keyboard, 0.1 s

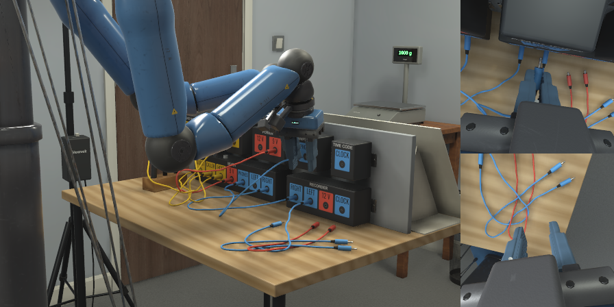R 161 288 1391, 11 97 23, 89 1 -45, 34. L 171 327 1689, 26 94 22, 63 0 -78, 10. Base. Camera 500, 0 19 98, 100 0 0

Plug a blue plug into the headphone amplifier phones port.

L> d2 w2 x10
